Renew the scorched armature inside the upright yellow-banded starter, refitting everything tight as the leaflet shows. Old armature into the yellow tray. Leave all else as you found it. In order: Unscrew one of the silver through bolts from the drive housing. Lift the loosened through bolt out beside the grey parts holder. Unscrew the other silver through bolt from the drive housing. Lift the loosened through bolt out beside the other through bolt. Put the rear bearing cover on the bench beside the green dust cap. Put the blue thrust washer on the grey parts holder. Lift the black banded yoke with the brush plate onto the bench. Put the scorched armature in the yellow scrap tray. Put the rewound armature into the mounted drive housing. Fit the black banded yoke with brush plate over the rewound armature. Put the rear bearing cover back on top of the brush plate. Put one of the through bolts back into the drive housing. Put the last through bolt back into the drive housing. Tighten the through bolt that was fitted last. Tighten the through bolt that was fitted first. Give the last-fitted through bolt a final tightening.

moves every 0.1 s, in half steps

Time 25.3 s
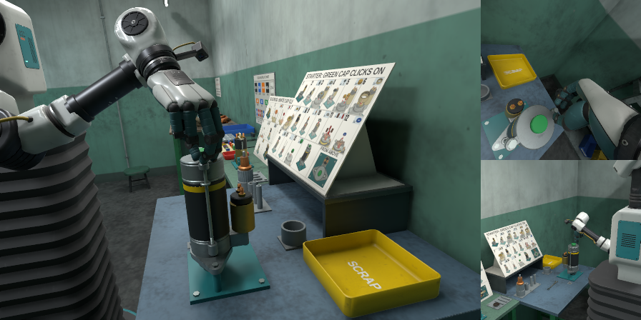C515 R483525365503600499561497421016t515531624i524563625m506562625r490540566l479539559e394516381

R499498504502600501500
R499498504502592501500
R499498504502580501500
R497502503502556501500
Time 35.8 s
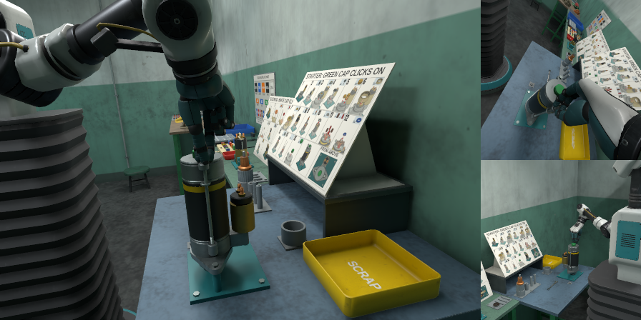C515 R484526364502600499504501600000t513540624i525556626m506550625r489543556l478542551e413487372

hold
R493502502
Rt502508497m500499499
R495500503t501503499i499496499
R495496503500500500500t500499500i500501500m500501500
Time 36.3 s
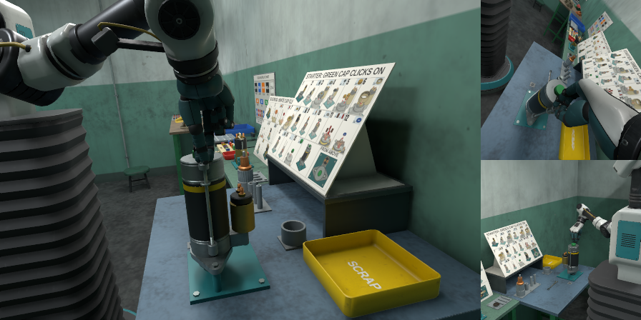C515 R484526365502600499504501600000t513539624i525556626m506550624r489543556l478542551e414487373

R494496500500520500500t500498500i500503500m500503500
R494496500500546497500t500496500i500505500m500505501
R494496500500570497500t501492500i499507499m500512501r500499502l500499501
R493496502503586497500t502494500i499506499m500513501r500498506l501498505
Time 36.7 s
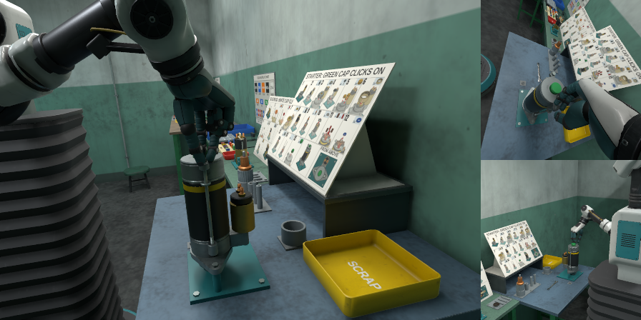C515 R483526364501600497540502591012t513533624i525562625m506559625r490542557l478541552e403493365

R495496506504590495500i499505499m500511500r500499504l500499503
R496496507504588495500i499502499m500503500l501499505
R499494507504584495500i499499500m500498500r501498504l501499504
R499494507504584498500t501500501i500498501
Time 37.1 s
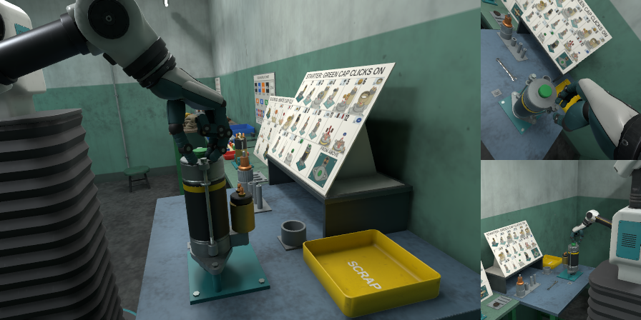C515 R483525364502600498587499550018t514532624i524564625m506564625r490540563l479539558e385493352

R499496507504584498500m500498500
R500498506503590497500r500500502l500500501
R500498506503596497500i500499500
R500498503503600500500
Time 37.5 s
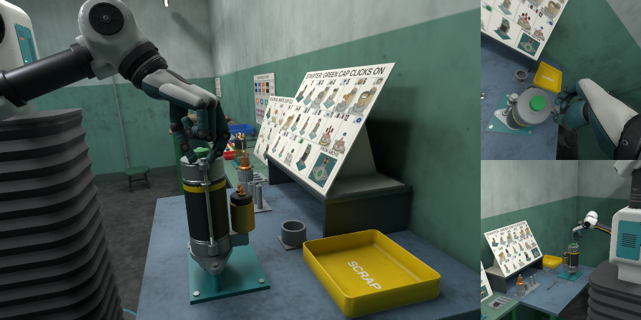C515 R483525365503600499599497485016t515532625i524563626m506563625r490539565l479539559e381501355

R500498503503602500500r500501501
R500498506500602500500
R500498506500602500500
R500498506502600501500
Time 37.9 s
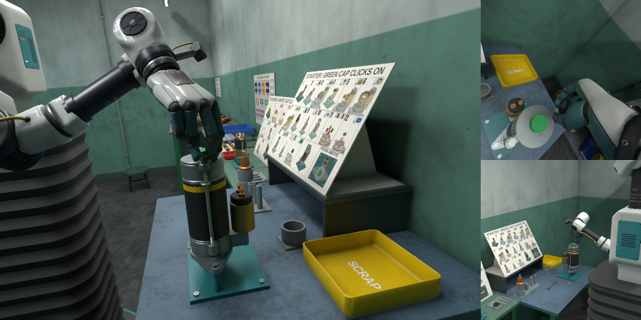C515 R483525365504600499563497423016t515532625i524562626m506563625r491540566l479539559e393516380

R499500504502600501500
R499498504502592501500
R499498504502582501500
R497500503502560501500
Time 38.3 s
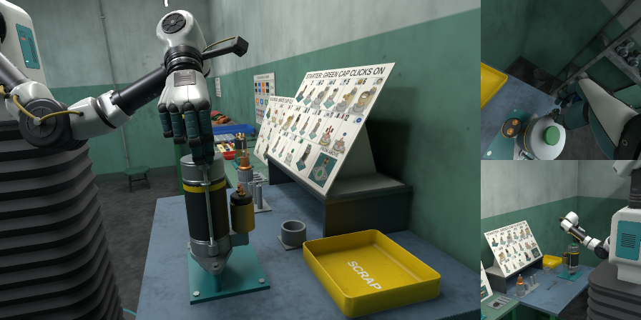C515 R484526365503600499504499400016t515532625i524562626m506563625r491540566l479539559e407513397

R496502505502538501500
R495502503502518501500
hold
R499502502499502502500t500499500
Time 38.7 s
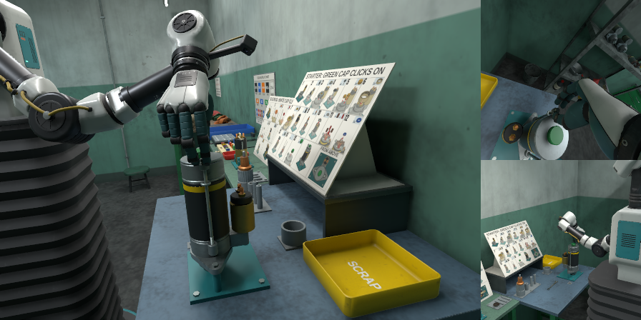C515 R483526365503600499492499400016t515532625i524562626m506563625r491540566l479539559e411510400

R499502502499500502500
Rt500500499
Rt500504500i500496500m500497501
Rt500505500i500495500m500496500
Ri500494500m500495500
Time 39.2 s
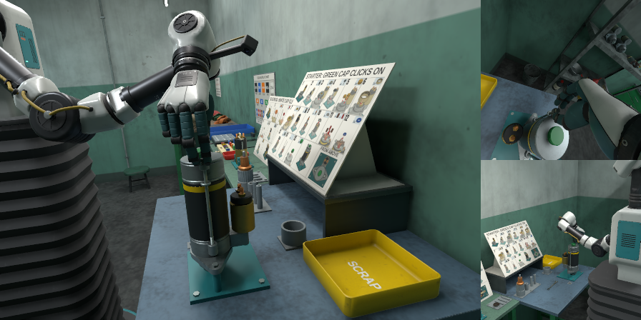C515 R483526365503600498492499400013t515532625i524559626m506560626r491540566l479539559e411510400

Rt500506500i500494500m500494500
Rt500506500i500494500m500495500
Rt500507500i500494500m500494500
Rt501505498i499498499m500499499
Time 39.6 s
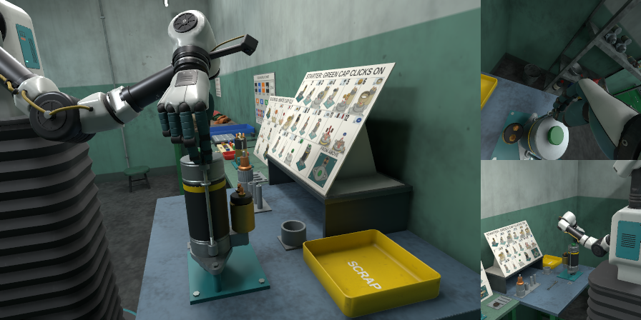C515 R483526365503600498492499400004t515535626i524553626m506555626r491540566l479539559e411510400

Rt501509497i499497498m500497498r500500498l500500499
Rt501514495i498496497m500496497r500500497l501500497
Rm500495497
Rt502516495i499496498m499494498r500500497l501501497
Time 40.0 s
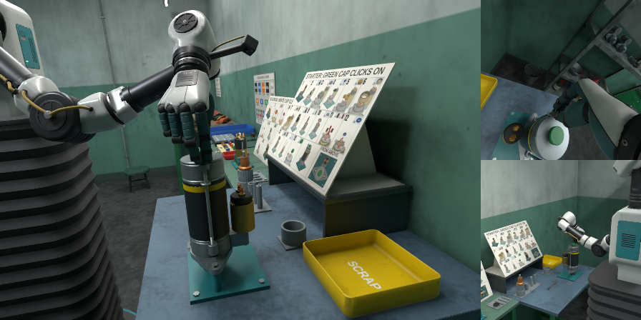C515 R484526365503600498492499400002t515536625i523552625m507555625r491540564l479539557e411510400

R496502502499478502500i499495498m499493497r499500497
R496502502499450502500l500500498
R496502499499422502500t500514496i499494498r500500497l500500498
R496502499497402503500
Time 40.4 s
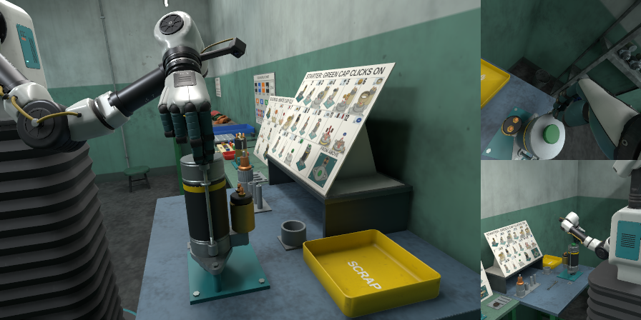C515 R484526365503600499523498403001t517537625i524552625m506554625r490540560l479540554e404514395

R496502499497394503500r500501497l500501498
R496502499497392503500t496513495l500501498
R496502499496392502500
R496502499496390502500t492512495r500501498l500501498
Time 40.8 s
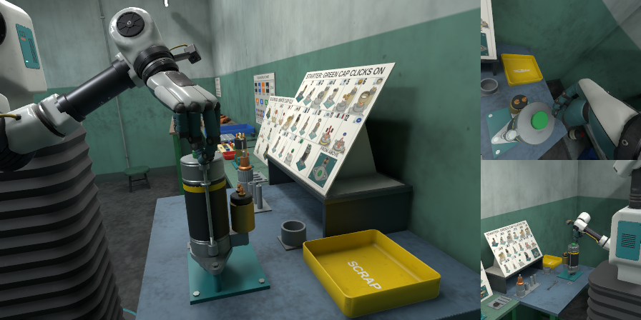C515 R483526365503600499583497445000t520539624i524551625m506553625r490541558l478541552e389514373

R494502498496390502500
R495502496497392503500
R497502497497398503500t491511496i498496498r499502500
R500500497499408502500
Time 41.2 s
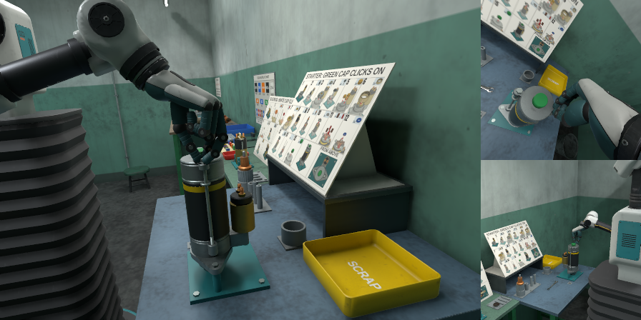C515 R483526365502600499600498509000t519539624i524551625m506554625r490542556l478542551e381497352

R500500497497412500500
R498500496497414500500
R500500494497412500500
R501502496499410502500
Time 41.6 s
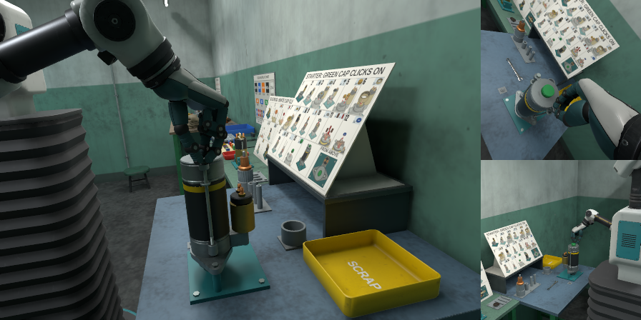C515 R483526365502600498570500572000t512540624i524554626m506555625r489543556l478542551e390494355

R501502498499404502500t500508498m500492497
R500502500497408500500
R499502502497420500500
R497502503499444502500
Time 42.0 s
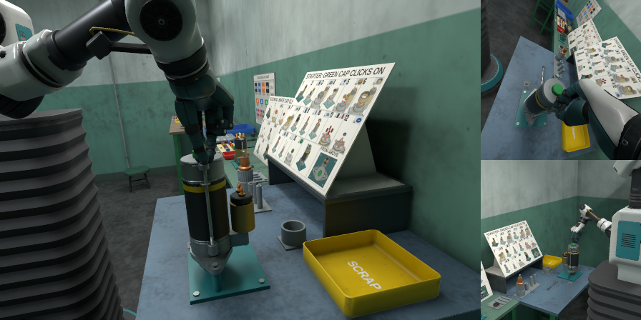C515 R483526364503600499515501599000t511540624i524555626m506554626r489543556l478542551e410490369

Rt502508497m499494496
hold
hold
R496500502t503509497m500494497
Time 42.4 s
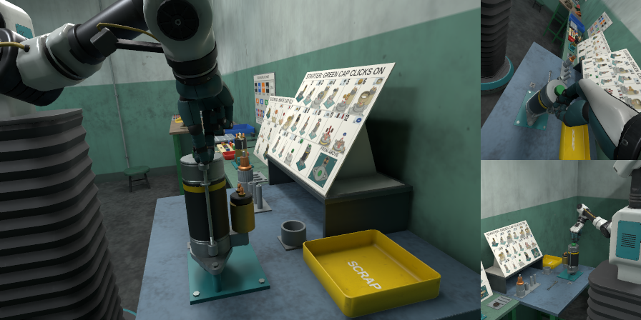C515 R483526365502600499504501600000t511540624i524554626m506553625r489543556l478542551e414487373

R496498502t501504499i499496499m500497499
R496496502498504499500t500499500i500501500m500501500
R496496502500528497500t500497500i500503500m500502500
R496496502501554498500t500496500i500504500m500504500
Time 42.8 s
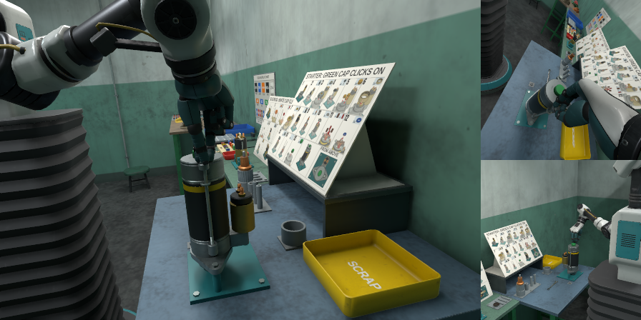C515 R483526364502600498507502600001t511539624i525555626m506555626r489543556l478542551e411489370

R496496502503576497500t501493500i500509500m500508500r500499502l500499502
R496496502503588497500t502494500i500508499m500508499r500499503l500499503
R496496505503590497500t503496501i499507499m501505500r500498506l501498506
R498496509503586497500t502499500m501501500r500500504l501499503
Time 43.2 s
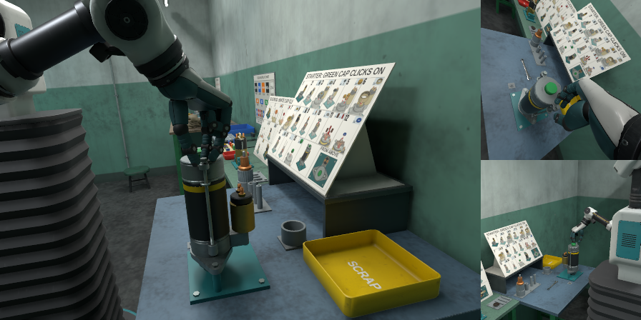C515 R483526364501600498560501580016t513532624i524564625m506563625r490542559l478541553e391494356

R499496510504584495500i499499500m500499500r500501503
R499496507503584497500t501500500i500497500r500500502l500500502
R498496506503584497500m500499500r500500502
R499496504504590498500
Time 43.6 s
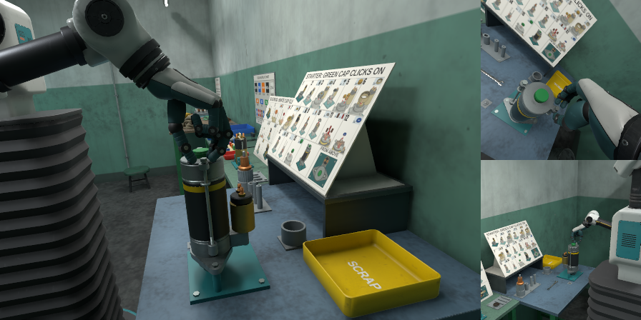C515 R483525365502600498597498524016t515531624i524563625m506563625r490542564l478540557e381496351

R500498503504598498500r500499501l500500502
R502498504501602498500r500499501
R500498506500602500500
R500498506502600501500r500499501l501499501
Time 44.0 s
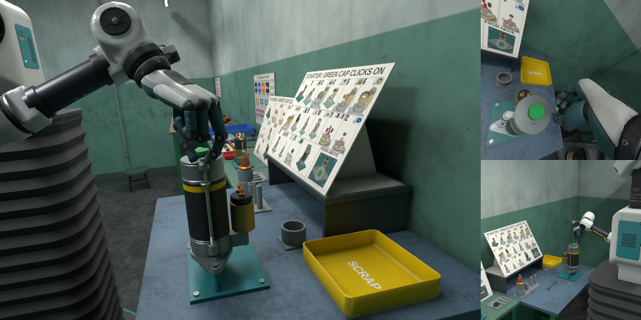C515 R483525365503600499589497454016t515531624i524562625m506562625r490541565l478540559e387512369

R499498504503602500500
R499498504502602501500
R499498504502600501500
R499498504502590501500
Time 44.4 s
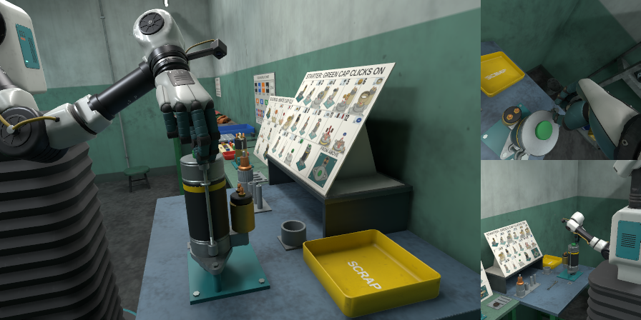C515 R483525365503600499535498407016t515531624i524562625m506562625r490540566l479539560e402515392

R499498504502578501500
R499502504500554503500
R497504503499532502500
R496502502500514500500
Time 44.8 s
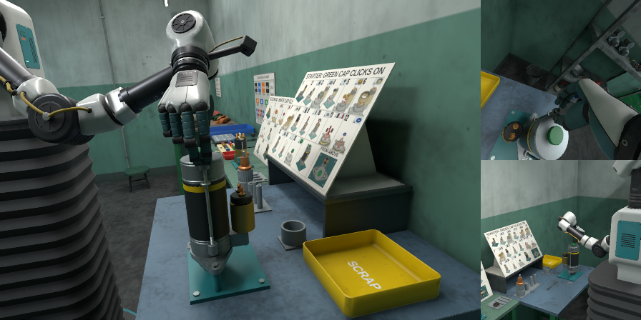C515 R484526365503600498494498400016t514531624i524562625m506562625r490540566l479539560e410510400

hold
hold
Rt500502500m500499500
Rt500506500i500496500m500495500
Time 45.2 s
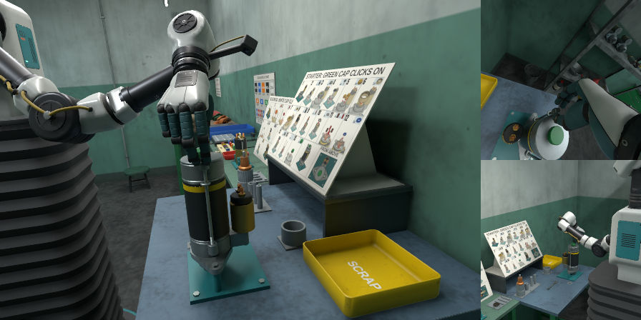C515 R483526365503600499492499400016t515531625i524562625m506562625r490540566l479539560e411510400

hold
Rt501506499i500496500m500495500
Rt501507499i500496500m500495500
Ri500496500m500495500
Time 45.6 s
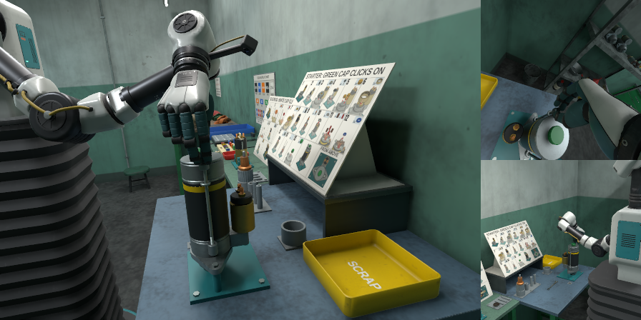C515 R483526365503600499492499400006t515535625i524557625m506555626r490540566l479539560e411510400

Rt500501500i500496500m500495500
Ri500496500m500500499
Ri500496500m500501499
Rt500506498i499500499m500497498
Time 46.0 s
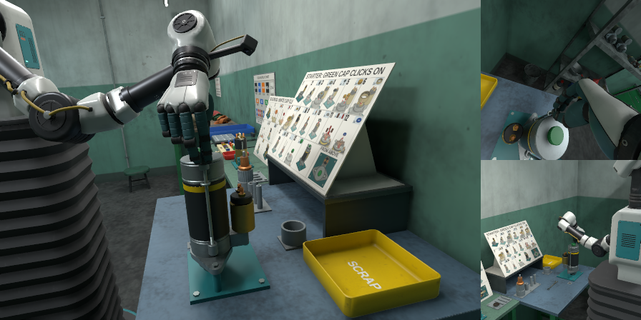C515 R483526365503600499492499400004t515535625i524552625m507555625r490540566l479539560e411510400

R497502503t501511497i499499499m499494499r500500498l500501498
Rt501515495i499497498m499493497r500500497l501500497
Rt501514496m499494498r500500497l501500497
R497502500499482502500i499496498r500500497l501501497
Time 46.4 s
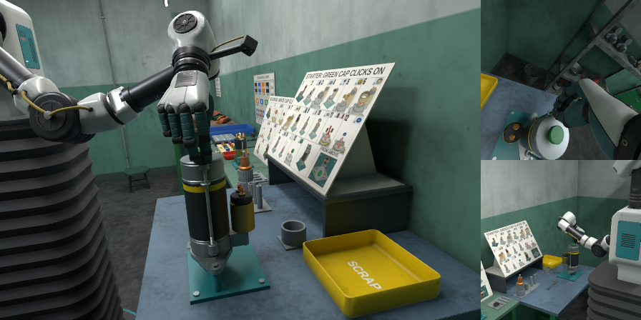C515 R483526365503600499493499400000t515537624i524553625m506552625r490540563l479539557e411510400

R497502500499456502500m500495498r500500497l501500497
R497502500499428502500t501512496r500500497l500500498
R496502499499408502500t499511497r500501497l500500498
R498502499497396503500
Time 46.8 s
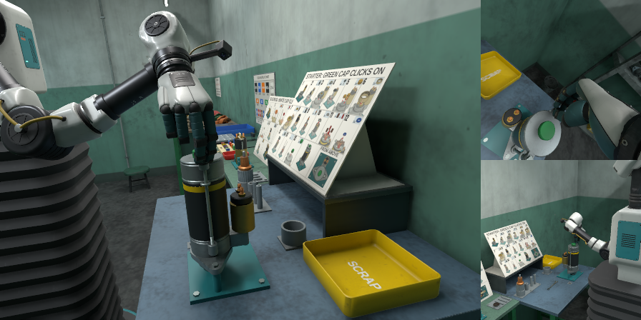C515 R483526365503600499545498411000t518538625i524554625m506551625r490541559l479540554e401516392

R498502499497392503500t497511496r500501498l500501498
R497502500496390502500
R497502500496390502500
R497502500497390503500t495511496r500501498l500501499
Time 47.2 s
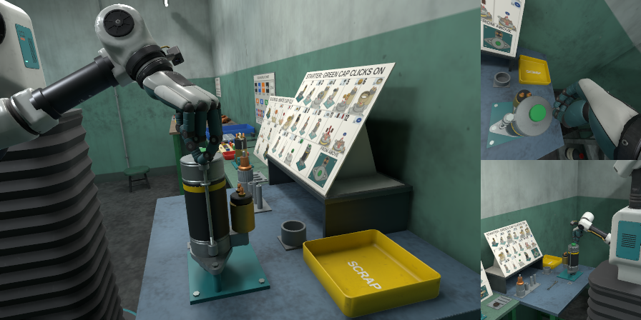C515 R483526365502600498595497468000t517538624i524554625m506550625r490541557l478540552e386511368

R497502500497390503500
R497500500499396502500
R499498502500406500500
R499500502500412500500i499495499r499501500
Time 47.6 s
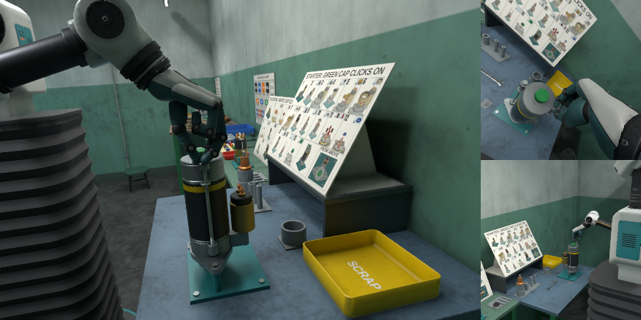C515 R483526365502600499595499531000t516539624i524555625m506550625r490542556l478541551e382495351

R499500502497414500500
R497500500497414500500
R500502500499410502500t497508497
R500502500499404502500
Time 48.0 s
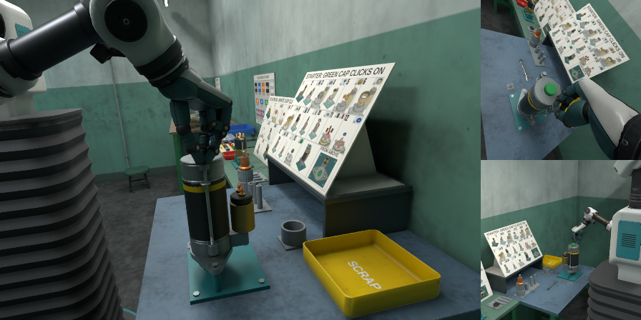C515 R483526364502600499554500584000t514540624i525556626m506551625r489543556l478541551e393494357

R499502502497406500500
R497502503497416500500t500507498
R496502505499438502500i498493497m500498499
R493502505499466502500t502506498m500497498
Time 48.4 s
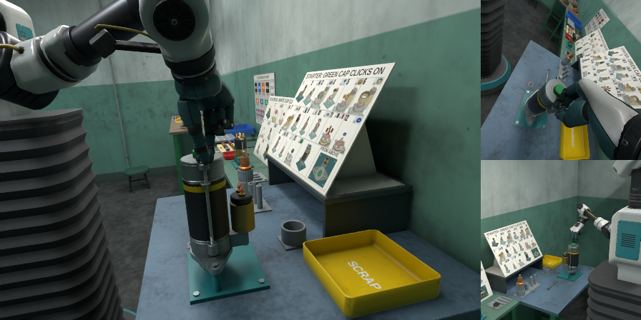C515 R484526364503600499508501600000t512540623i525556626m506549624r489543556l478541551e412488371

hold
R493500502
Rt502508498i498492498
Rt501505499i499496499m500499499
R494496500500500500500t500501500i500499500m500499500
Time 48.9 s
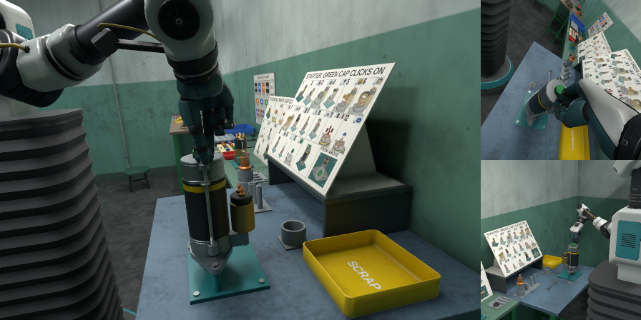C515 R484526365502600499503501600000t512539624i525556626m506549624r489543556l478541551e414487373

R494496500500514500500t500498500i500502500m500502500
R494496500500538500500t500496500i500504500m500504500
R494496500501564498500t500493500i500506499m500511500r500499502l500500502
R493496502503582497500t501495500i500506499m500513501
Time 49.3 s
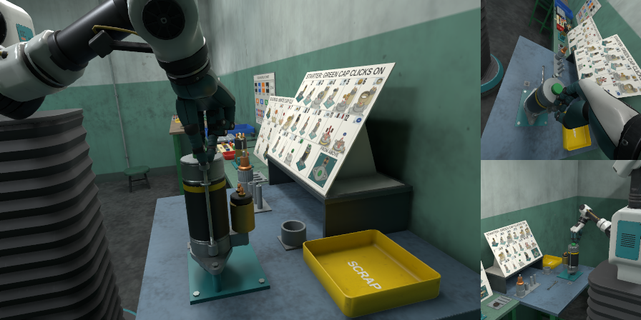C515 R484526364501600498529502596007t512535624i525560625m506554624r489542557l478541552e405492366

R493494505503590497500t502497500i499506499m500512501r500498506l501498505
R496494507503588497500m500505501r500499504l500499503
R499494510504586495500i499499501m500499501l501499505
R501496508504584495500t501499501r500500502l501499503
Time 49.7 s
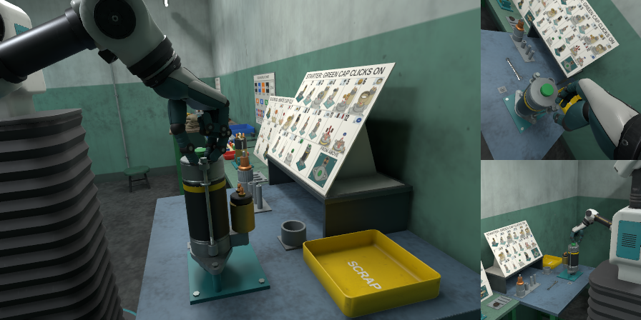C515 R483525364501600498581500559017t514532624i524565625m506564625r490541562l478540557e386494353

R499496507503582497500l501499503
R498498506503586497500i500498500r500500502
R499498504503594497500r500500502
R500498503503598500500r500500502
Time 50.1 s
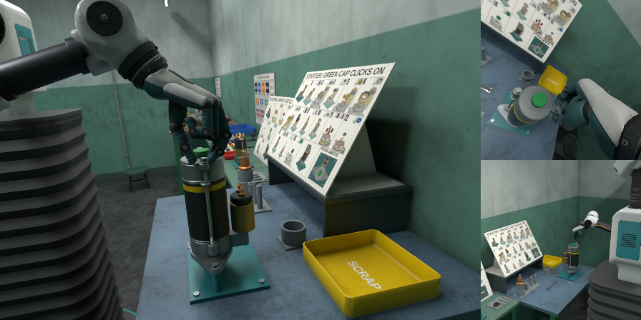C515 R483525365503600499600497500016t515531625i524562626m506562626r490541564l479539559e381500354

R502498504503602500500
R500498506501602498500
R499498504500602500500
R499498504502602501500
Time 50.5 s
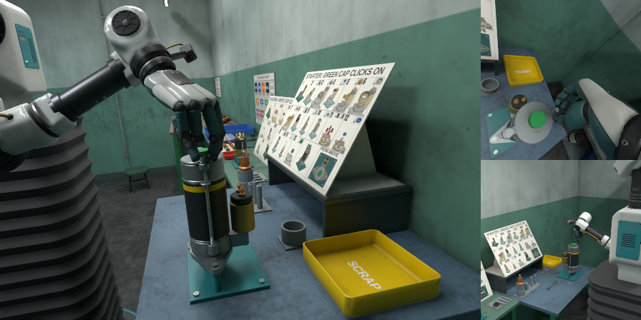C515 R483525364504600499574497433016t515531625i524562626m506562626r490540565l479539560e392515378

R499500504503600503500
R498498506502594501500
R498498506502586501500
R499498504502570501500
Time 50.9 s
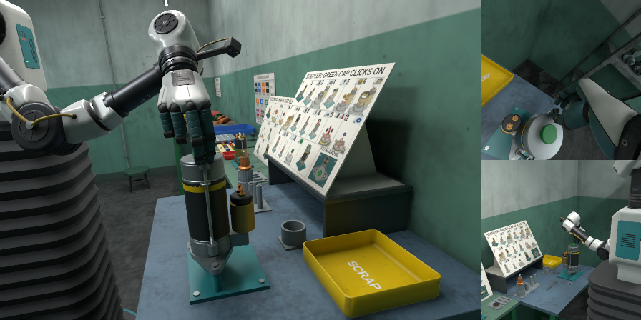C515 R483525365503600499521498402016t515531625i524562626m506562626r490540565l479539560e406513396

R497502503502544501500
R497502503499524502500
hold
R497502503
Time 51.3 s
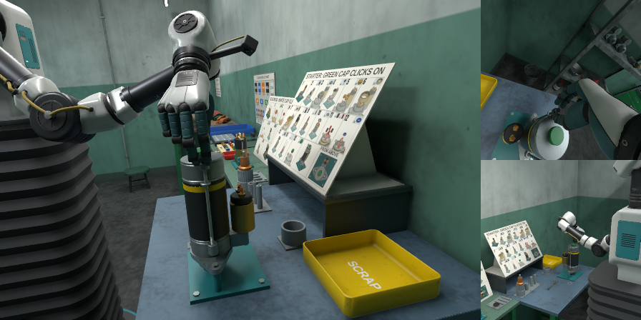C515 R483526365503600498492498400016t514531625i524562626m506562626r490540565l479539560e411510400

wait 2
Rt501506500i500494500m500495500
hold
Rt501507500i500494500m500494500
R497502503502500501500t500507499i500494499m500494499
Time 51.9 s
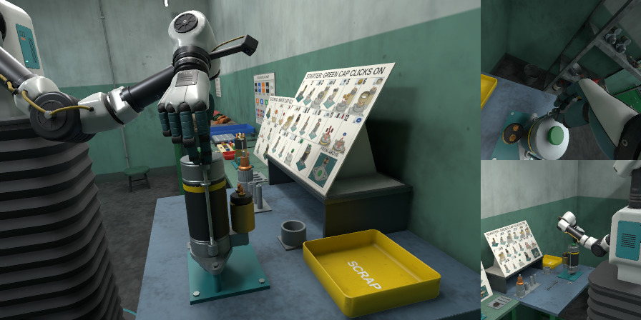C515 R484526365503600498492498400007t515534625i524556626m506557626r490540565l479539560e411510400

Rt500502499i500494500m500494500
Rt500504499i500499500m500499500
Rt501509497i499498498m500498498l500500499
Rt501515496i499497498m500496497r500500497l501500497
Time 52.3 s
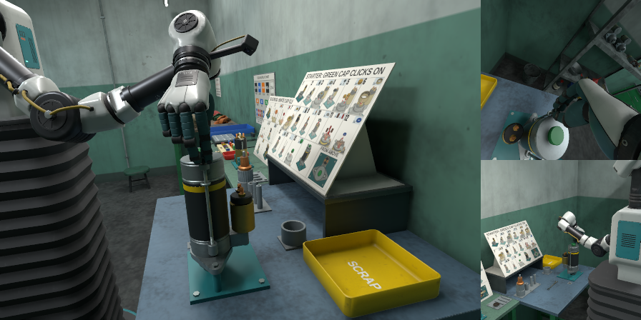C515 R484526365503600499491499400004t515535625i524553625m506555626r490540565l479539559e411510400

Rt501516495i499496498m500495497
R497502500r500500497l501501497
R497502500500484500500t501513496m499494497r500500497l501501497
R497502500499458502500
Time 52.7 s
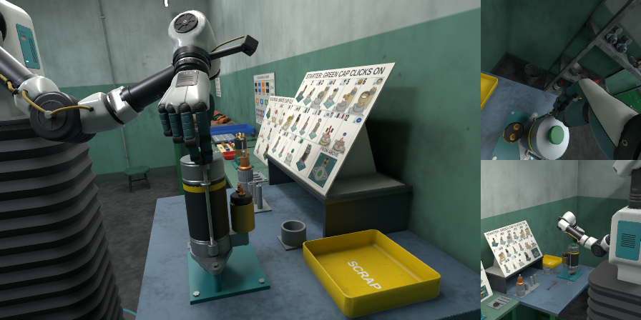C515 R484526365503600499495499400002t515537625i524552625m506555625r490540562l479540555e410510400

R496502499499430502500r500500497l500500498
R496502499497408503500
R494502498497396503500t498512496r500501497l500500498
R494502498497394503500t495511496l500501498
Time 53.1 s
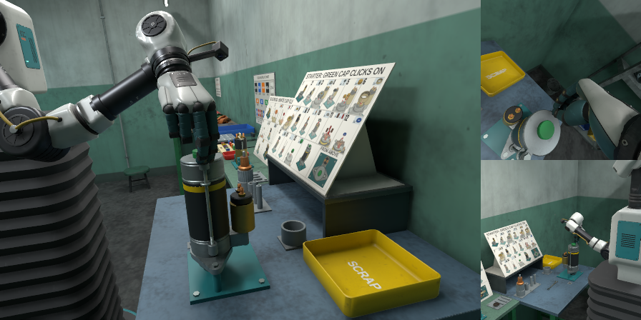C515 R484526365503600499552498415000t520539624i524551624m506553624r490541559l479540553e398516388

R494500498496392502500
R496500499496390502500t492510496r500501499l500501499
R496500499496390502500
R497500497497392503500t490510496r500501499l500501499
